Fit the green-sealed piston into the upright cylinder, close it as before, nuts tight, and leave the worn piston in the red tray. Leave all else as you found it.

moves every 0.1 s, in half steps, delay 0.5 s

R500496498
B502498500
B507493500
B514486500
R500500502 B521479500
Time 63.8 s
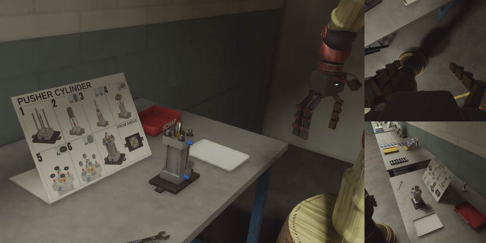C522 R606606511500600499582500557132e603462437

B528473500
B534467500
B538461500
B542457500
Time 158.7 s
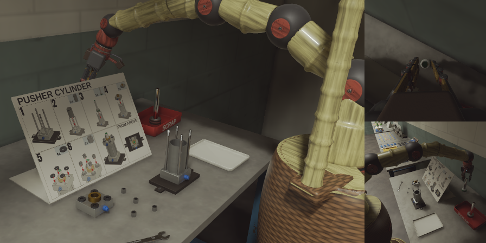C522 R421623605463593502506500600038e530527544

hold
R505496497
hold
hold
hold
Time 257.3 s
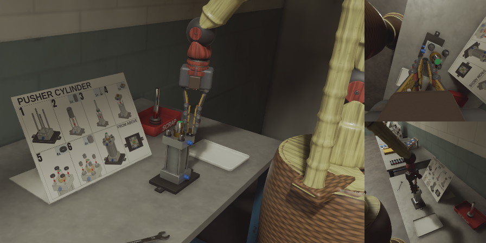C522 R519615529500600500401500515012e581465499

R507496497498600500500
R504496499498566500500
R506496499500526500500
R522498500500492500500
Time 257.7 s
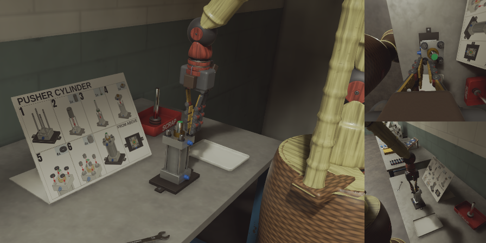C522 R520615528500600500429499571012e581465498

R536502503500474500500
R525502517500466500500
R498502524502466500500
R468502508500478500500
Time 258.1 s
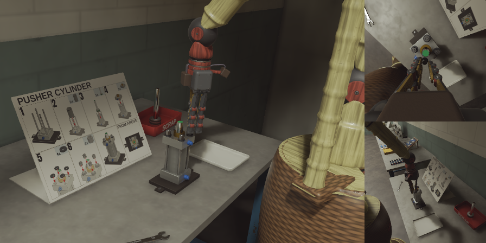C522 R520615528500600500470500595018e582465498

R455500481
R464496473
R494496477
R533496496
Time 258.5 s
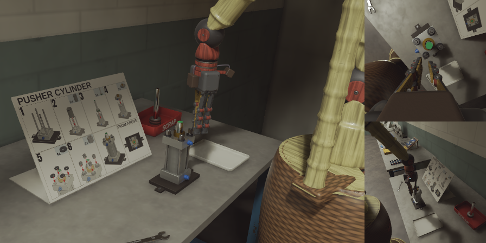C522 R524615531500600500451500587018e583465499

R552494516
R540496528
R505496525
R469498504
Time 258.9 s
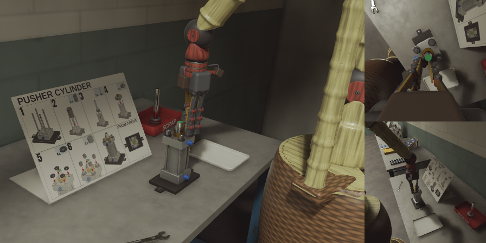C522 R518616527501600500447500585018e579466499

R453498481
R465498471
R494496477
R533496496
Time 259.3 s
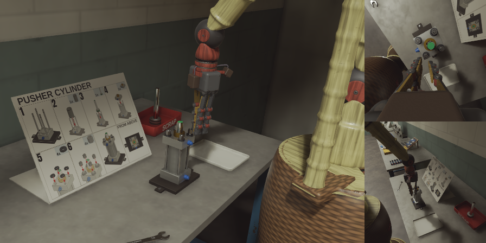C522 R524616531499600500448500585018e583465500

R552496518
R537496529
R508496524
R469496504
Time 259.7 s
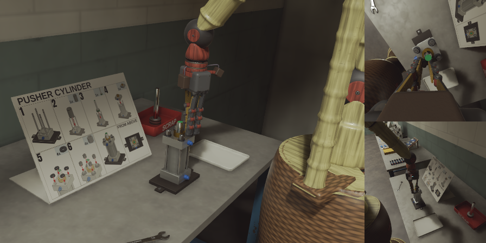C522 R518616527501600500448500585018e579466499

R453498479
R465496471
R494496477
R533496496
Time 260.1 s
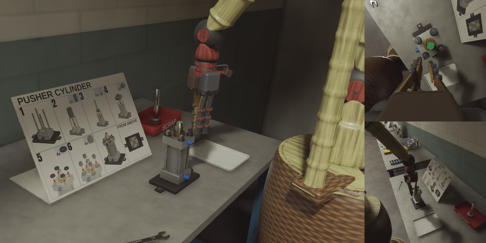C522 R524616531499600500448500585018e583465500

R552496518
R539496530
R510496524
R469496504
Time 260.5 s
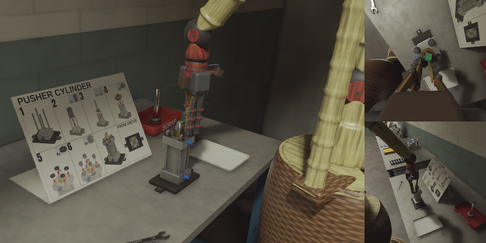C522 R518616527501600500448500585018e579466499

R453498481
R463498471
R494498477
R533498496
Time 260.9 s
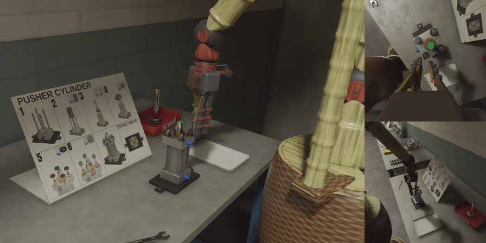C522 R524616531499600500448500585018e583465500

R554496518
R540494528
R505496525
R467496504
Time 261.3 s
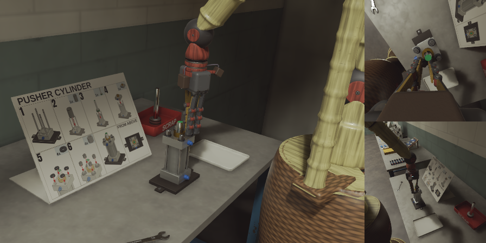C522 R518616527501600500448500585018e579466499

R453500481
R465498471
R494496477
R531496496
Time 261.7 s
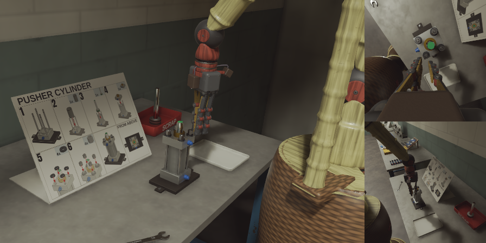C522 R525616531499600500448500585018e583465499

R552496518
R540496528
R507496526500500500500
R469496504
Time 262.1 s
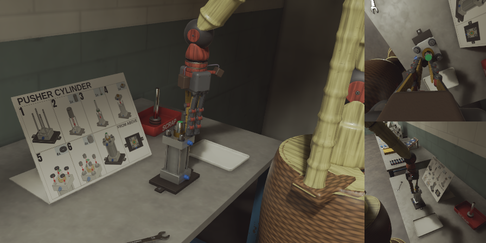C522 R518616527501600500448500585018e579466499

R453498481
R463498471
R492496476
R533498496
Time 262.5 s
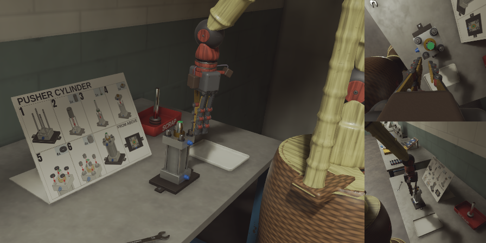C522 R524616531499600500448500585018e583465500

R554496518
R539496530
R507494526
R469496504
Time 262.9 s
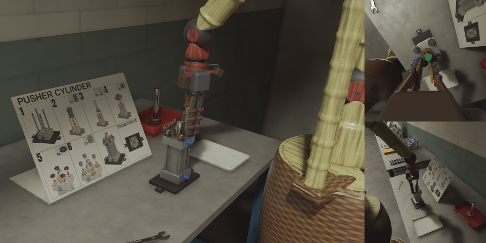C522 R518616527501600500447500585018e579466499

R453498479
R463498469
R494498477
R531498496
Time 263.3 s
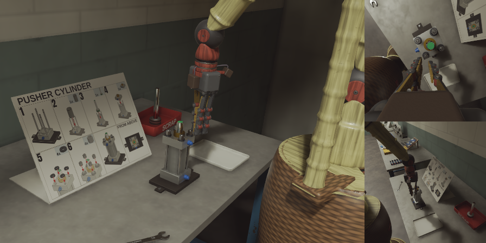C522 R524616531499600500448500585018e583465500

R552494518
R539496530
R509496526
R469498504
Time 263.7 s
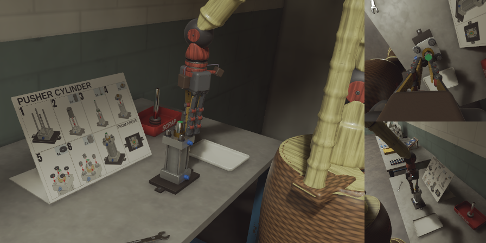C522 R518616527501600500447500585018e579466499

R453498479
R459496468
R485498471
R508498481
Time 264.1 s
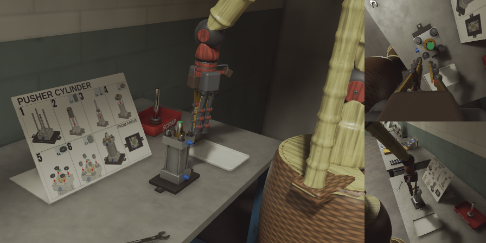C522 R524616531499600500448500585018e583465500

hold
hold
hold
hold
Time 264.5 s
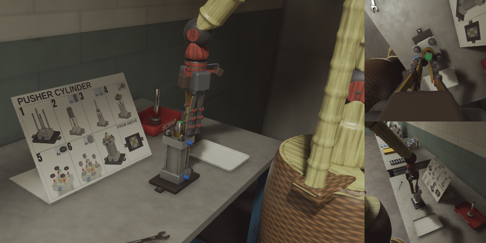C522 R518616527502600500447501585018e579466499

R531498508
R549498521
R541498530
R509496526
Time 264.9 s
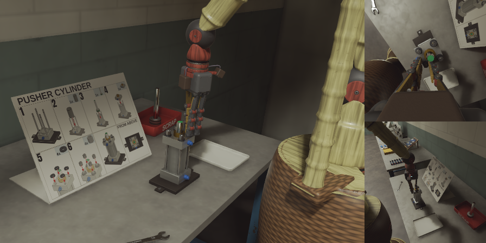C522 R519616526499600501448499585019e581465498

R468498506
R453498481
R459496468
R485496471
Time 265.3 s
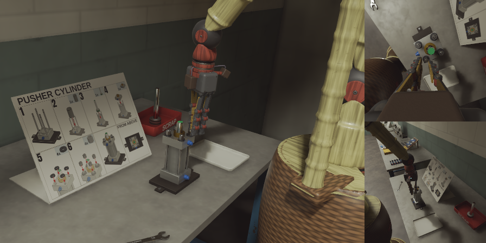C522 R525616530499600500448499585018e584465499

R524498490
R541496512500496502500
R529496518498474500500
R504496513498448498500
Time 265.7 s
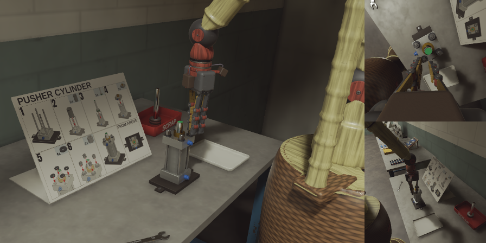C522 R519616528500600500447500585018e579466499

R483496505500426500500
R484498499502420500500
R495498495502446500500
R502496498500478500500
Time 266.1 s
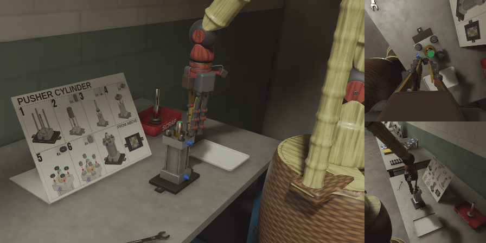C522 R523616529499600500442500581018e582465499

R504496499
hold
hold
R504496499500502500482
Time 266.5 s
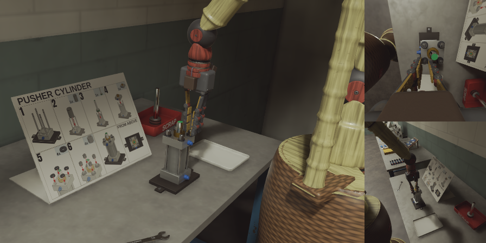C522 R519616529500600500411500546018e580466499

hold
R504496499502502500500
hold
hold
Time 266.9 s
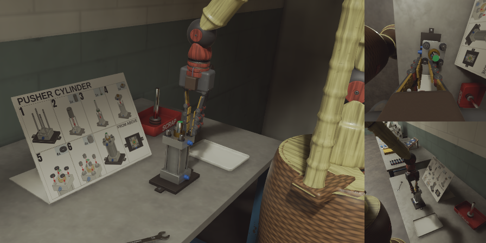C522 R520616529500600500410500545018e580466499

hold
hold
R504498499500504500500
R504498499498518500500
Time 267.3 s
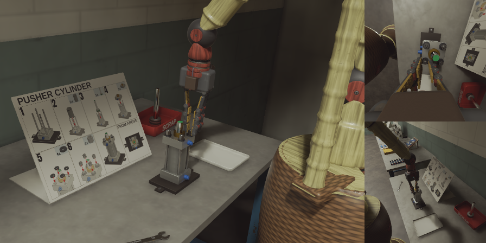C522 R520616529500600501411500546015e580466499

R504498499498532500500
R504498499500542500500
R505498497500544500500
R502496500500494500500
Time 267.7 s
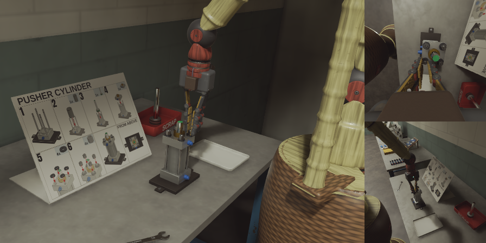C522 R520616529500600501411500546013e580466499

hold
hold
hold
hold
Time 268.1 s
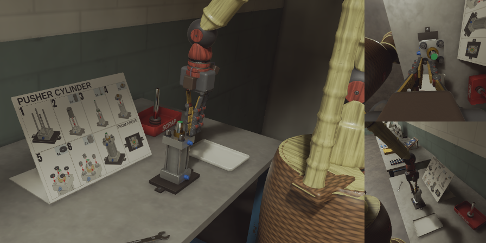C522 R520616529500600500425500566013e580466499

R504496499500518502500
R504496499500532502500
R504496499500528502500
R502496498500514500510
hold
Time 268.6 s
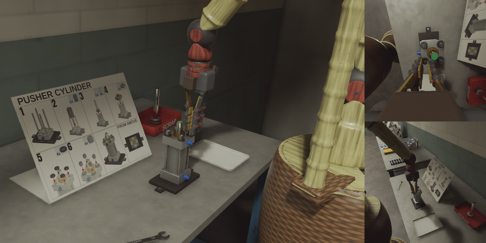C522 R520616529500600500419500558012e580466499

hold
hold
hold
hold
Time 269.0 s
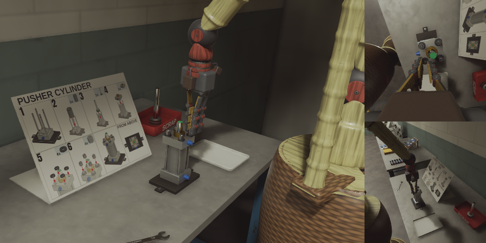C522 R520616529499600500428500569013e581466499

hold
hold
R504480499
R504460499
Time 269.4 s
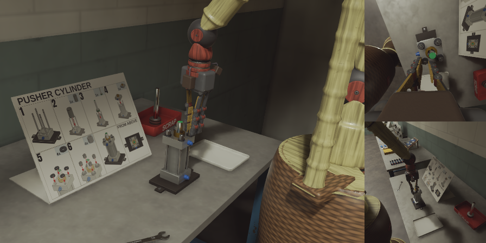C522 R520616529500600500429500570021e581466499

R504434499
R507424497500500500540
R518426491500500500540
R532438480500500500540
R549450468500500500540
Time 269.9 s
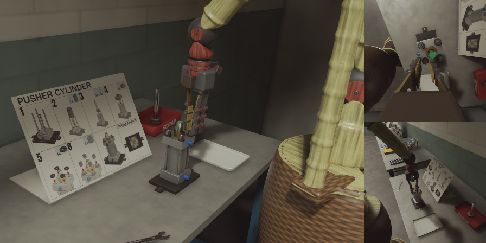C522 R520612529500600500429500570022e583464498

R558458460498500500540
R563462459498500500540
R560464462500500498540
R549470468500500498540
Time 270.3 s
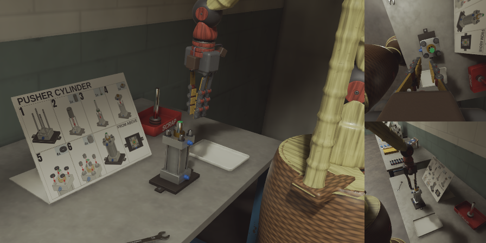C522 R523599527499600501429499570023e594459492

R535478476498500498540
R519488487498500500539
hold
hold
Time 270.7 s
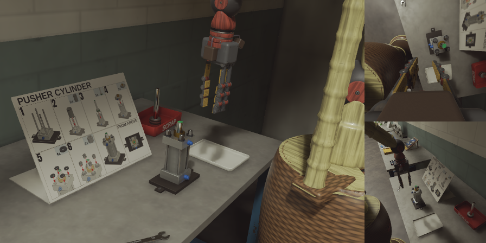C522 R535591519499600501429499570052e610456484

R504496501
hold
R504496499
hold
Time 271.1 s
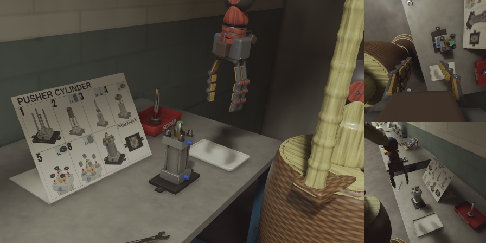C522 R539589516499600500429499570087e616456482

hold
hold
hold
hold
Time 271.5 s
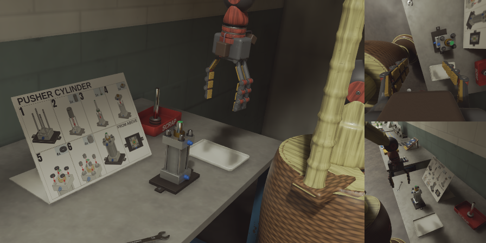C522 R539588516499600500429499570099e616456482

hold
hold
hold
hold
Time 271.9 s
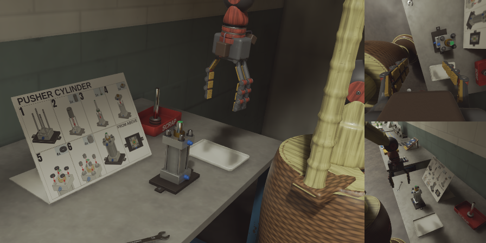C522 R539588516499600500429499570100e616456482

hold
hold
hold
hold
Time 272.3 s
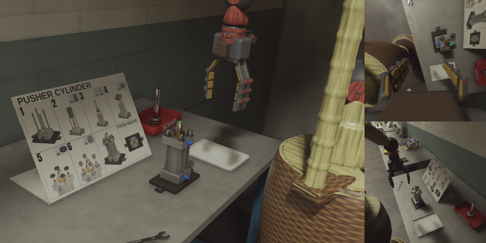C522 R539588516499600500429499570100e616456482

done
